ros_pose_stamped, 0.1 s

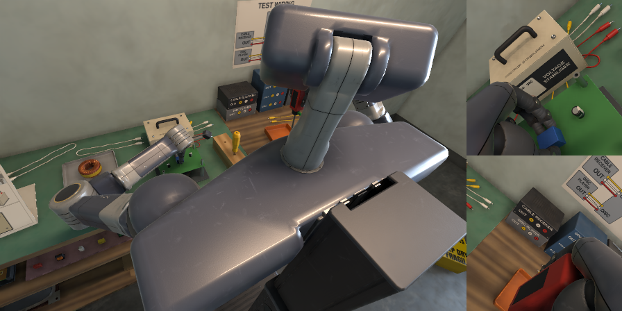R 396 -374 321, 0 0 -100, 100 0 0, 36, tips 15 13 124, 20 64 127, 4 64 126, -12 55 122, -28 56 109. L 494 76 100, 0 0 -100, -100 6 0, 18, tips 15 -29 125, 24 -61 126, 6 -63 125, -10 -40 66, -22 -39 60. Base. Camera -118 230 789, 57 -38 -73, -48 -87 8
right_pose: {position: {x: 0.3961, y: -0.3740, z: 0.3207}, orientation: {x: -0.707, y: -0.708, z: 0.002, w: 0.001}}
right_gripper: {position: 0.0358}
right_thumb: {thumb_x: 0.0154, thumb_y: 0.0130, thumb_z: 0.1242}
right_index: {index_x: 0.0202, index_y: 0.0639, index_z: 0.1266}
right_middle: {middle_x: 0.0039, middle_y: 0.0636, middle_z: 0.1263}
right_ring: {ring_x: -0.0125, ring_y: 0.0550, ring_z: 0.1215}
right_little: {little_x: -0.0277, little_y: 0.0564, little_z: 0.1093}
left_pose: {position: {x: 0.4937, y: 0.0757, z: 0.1003}, orientation: {x: 0.685, y: -0.728, z: -0.002, w: 0.000}}
left_gripper: {position: 0.0180}
left_thumb: {thumb_x: 0.0153, thumb_y: -0.0289, thumb_z: 0.1251}
left_index: {index_x: 0.0240, index_y: -0.0613, index_z: 0.1262}
left_middle: {middle_x: 0.0059, middle_y: -0.0625, middle_z: 0.1254}
left_ring: {ring_x: -0.0099, ring_y: -0.0403, ring_z: 0.0663}
left_little: {little_x: -0.0215, little_y: -0.0391, little_z: 0.0599}
base: {forward: 0.0000, left: 0.0000, turn_left: 0.000}

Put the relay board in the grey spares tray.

right_pose: {position: {x: 0.3961, y: -0.3740, z: 0.3216}, orientation: {x: -0.707, y: -0.708, z: 0.002, w: 0.001}}
right_gripper: {position: 0.0208}
right_thumb: {thumb_x: 0.0180, thumb_y: 0.0490, thumb_z: 0.1152}
right_index: {index_x: 0.0198, index_y: 0.0408, index_z: 0.1181}
right_middle: {middle_x: 0.0047, middle_y: 0.0496, middle_z: 0.1196}
right_ring: {ring_x: -0.0123, ring_y: 0.0544, ring_z: 0.1217}
left_pose: {position: {x: 0.4938, y: 0.0758, z: 0.1002}, orientation: {x: 0.685, y: -0.728, z: -0.002, w: 0.000}}
left_gripper: {position: 0.0149}
left_thumb: {thumb_x: 0.0153, thumb_y: -0.0287, thumb_z: 0.1239}
left_index: {index_x: 0.0237, index_y: -0.0599, index_z: 0.1259}
left_middle: {middle_x: 0.0059, middle_y: -0.0575, middle_z: 0.1254}
left_ring: {ring_x: -0.0100, ring_y: -0.0408, ring_z: 0.0659}
left_little: {little_x: -0.0209, little_y: -0.0392, little_z: 0.0603}
base: {forward: -0.0001, left: 0.0002, turn_left: 0.000}
